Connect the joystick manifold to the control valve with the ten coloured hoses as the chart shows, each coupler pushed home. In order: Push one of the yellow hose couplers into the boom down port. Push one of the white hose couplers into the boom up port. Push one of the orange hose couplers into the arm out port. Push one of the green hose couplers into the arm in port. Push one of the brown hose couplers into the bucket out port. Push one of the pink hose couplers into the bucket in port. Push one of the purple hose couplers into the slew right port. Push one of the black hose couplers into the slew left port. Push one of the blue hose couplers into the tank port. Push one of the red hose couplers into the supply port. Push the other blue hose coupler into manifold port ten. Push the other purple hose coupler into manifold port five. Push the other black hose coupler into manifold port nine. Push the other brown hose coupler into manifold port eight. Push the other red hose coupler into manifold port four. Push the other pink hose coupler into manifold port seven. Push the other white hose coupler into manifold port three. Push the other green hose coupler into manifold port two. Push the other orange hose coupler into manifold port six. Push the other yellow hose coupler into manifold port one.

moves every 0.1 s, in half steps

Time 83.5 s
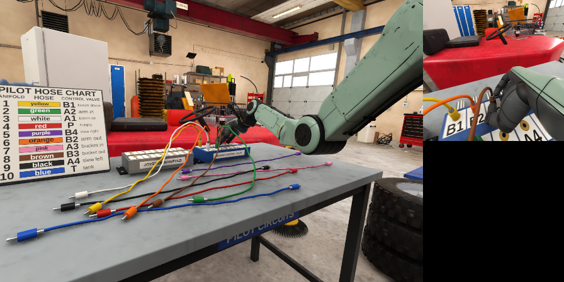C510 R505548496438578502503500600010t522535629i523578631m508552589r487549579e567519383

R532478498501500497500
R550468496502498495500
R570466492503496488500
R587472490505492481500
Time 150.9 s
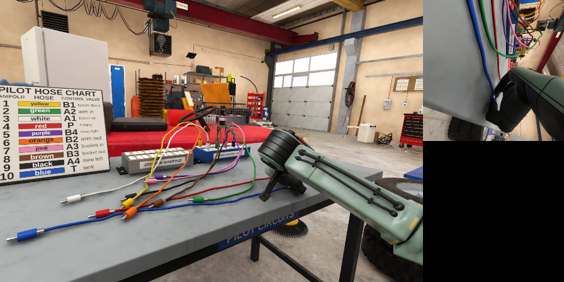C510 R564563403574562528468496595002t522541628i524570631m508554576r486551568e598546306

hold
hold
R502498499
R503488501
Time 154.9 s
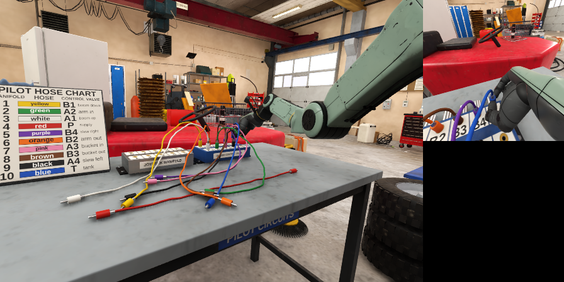C510 R524542509438579502503500600003t524540629i525569631m508555575r486552567e575510393

R500506500
R502514499
R502518499t501511495i502490494m500499500
R500518500
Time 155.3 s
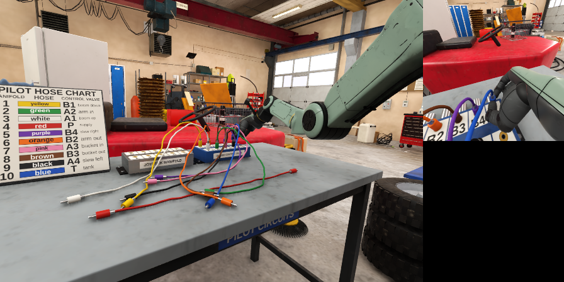C510 R524545509438579502503500600003t524540629i525569631m508555575r486552567e575511393

R500514500
R499510498
R500508500
Rt501513494i502488493
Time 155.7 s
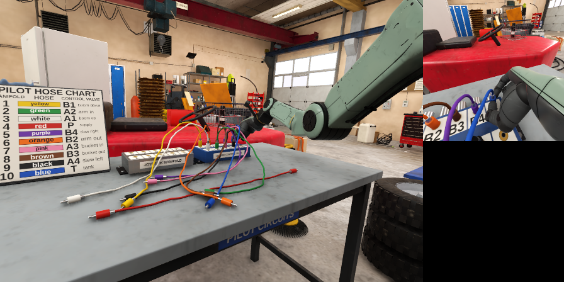C510 R524547509438578502503500600002t524540628i525569630m508554575r486552567e575511392

Rt501515493i502486492
Rt501517491i502484490
Rt502521489i503481488
R498510501t502523488i503479487
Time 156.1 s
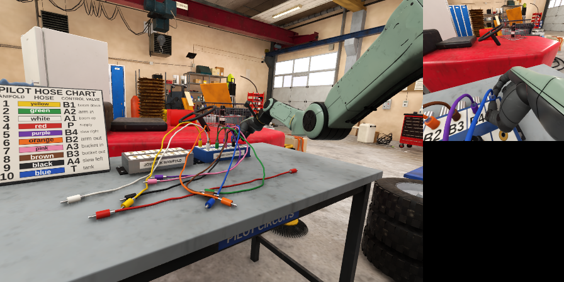C510 R524547509438579502503500600002t524540628i527569631m508554575r486552567e575511392

R496514502t502524487i502478486
R496518500i504478486
R496518500
R497520499
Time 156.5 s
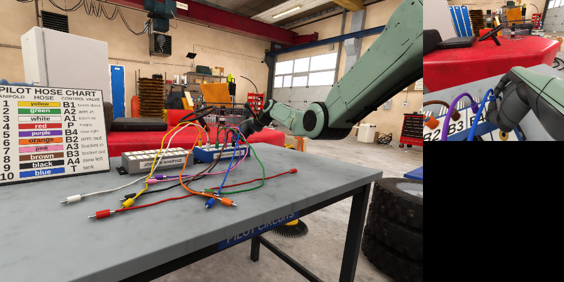C510 R524548509438578502503499600002t524540629i525569631m508554575r486552567e575511392

R497522499
R497526499
R497528499
R496530500
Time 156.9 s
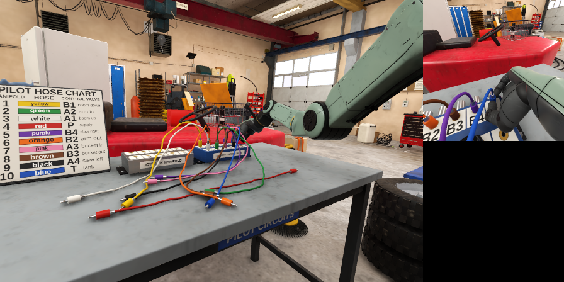C510 R524548509438578503503499600002t524540628i524569631m508554575r486552567e575511393

R496530500
R496526500
hold
hold
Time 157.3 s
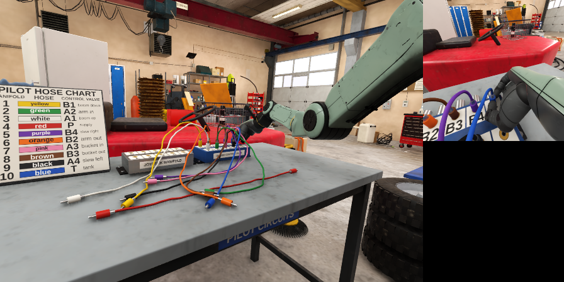C510 R524550509438578503503499600002t524540628i524569631m508554575r486552567e575511392

R497516499
R497508499
R497500499
R497494499
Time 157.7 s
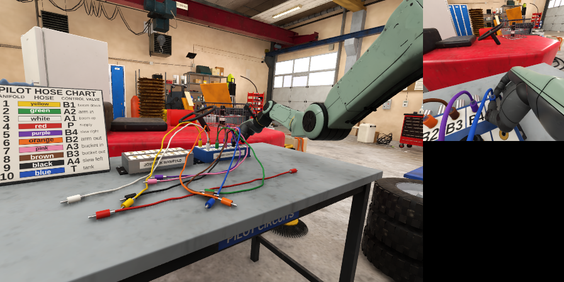C510 R524549509438579502503500600002t524540629i524569631m508554575r486552567e575511392

R498494501
R498494501t502521488i505479487
Rt502523487i505477485
hold
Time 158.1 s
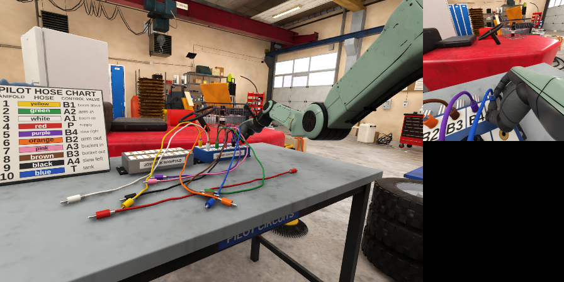C510 R524549509438579502503500600002t523540629i524569631m508554575r486552567e575511392

Rt502518490i504482489
Rt500506497i501494497
Rt500499500i500501500
hold
Rt501499500i500501500
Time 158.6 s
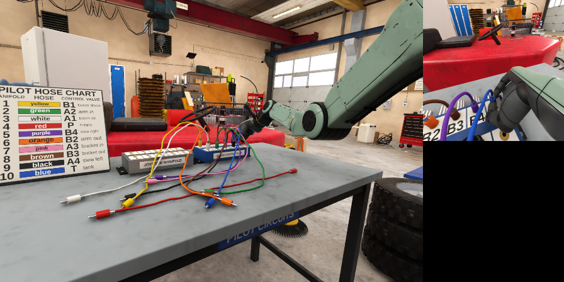C510 R524549509438579502503500600004t523539630i524570632m508554575r486552567e575511392

Ri500501499
Rt501497499i500503499
Rt500493501i499508499m500499504r500498503
Rt500493501i499507500m500499507r500497507
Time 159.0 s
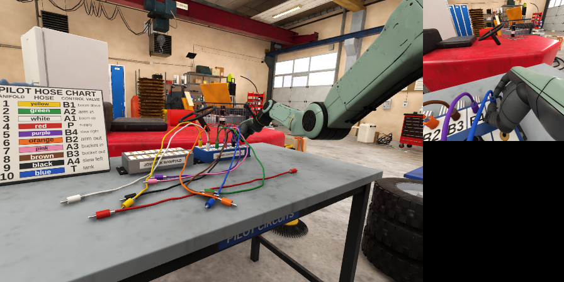C510 R524548509438578502503500600009t523535629i524574631m508553576r486551568e575511393

Rt499498500i499504500m500501508r500497508
Rt499502499m500500507r500498507
Rt499503499m500500507r500500505
Rm500499505r500500504
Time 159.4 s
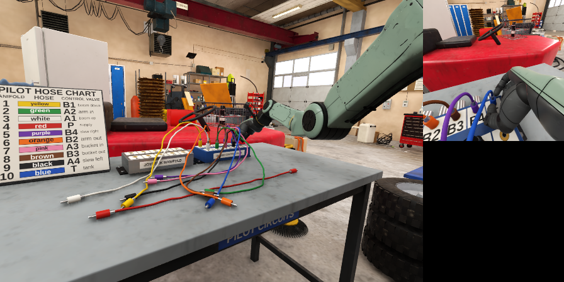C510 R524549509438579502503500600013t522534629i523578631m508553586r487548577e575511393

hold
hold
Rm500500501
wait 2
R508494499
R516488497
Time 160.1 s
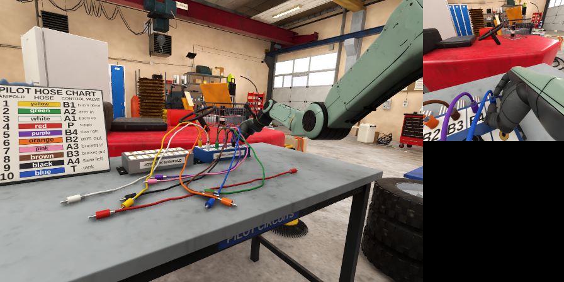C510 R525548509438579502503500600012t522535629i523578631m508552589r487548580e575511392

R530478494501498497500
R542468487501496493500
R555466470506492482500
R563474449510488472500
